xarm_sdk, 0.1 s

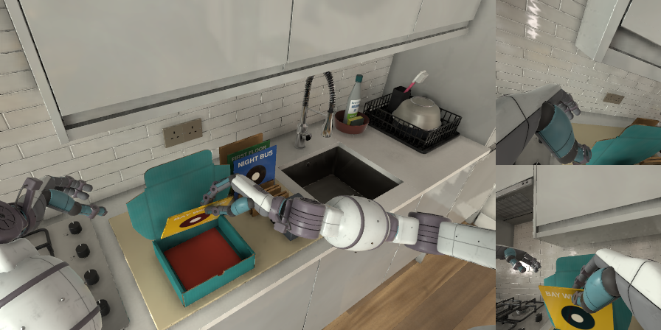R 711 292 237, 42 74 -52, 79 -2 61, 0, tips 22 48 153, 30 68 154, 5 66 155. L 798 557 298, 17 -75 -64, -98 -22 0, 70, tips 21 -13 154, 30 -103 155, 6 -104 155. Camera 128 511 837, 69 -39 -60, -48 -88 2
right.set_servo_cartesian([711.3, 291.8, 236.5, 130.1, -36.7, 123.6])
right.set_gripper_position(0)
right.move_thumb(22.0, 48.2, 152.9)
right.move_index(30.5, 67.6, 153.9)
right.move_middle(5.3, 65.7, 154.6)
left.set_servo_cartesian([798.5, 556.9, 298.0, -179.6, -50.0, -77.5])
left.set_gripper_position(503)
left.move_thumb(21.5, -12.6, 153.5)
left.move_index(29.7, -103.3, 154.7)
left.move_middle(6.0, -103.5, 154.5)

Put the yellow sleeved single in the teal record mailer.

right.set_servo_cartesian([711.1, 291.4, 237.2, 130.0, -36.7, 123.7])
right.move_thumb(23.7, 68.3, 145.1)
right.move_index(29.6, 55.0, 148.6)
right.move_middle(6.1, 57.5, 150.8)
left.set_servo_cartesian([798.4, 557.0, 298.4, -179.6, -50.1, -77.5])
left.move_thumb(21.4, -13.0, 153.5)
left.move_index(29.7, -103.6, 154.8)
left.move_middle(6.0, -103.7, 154.5)
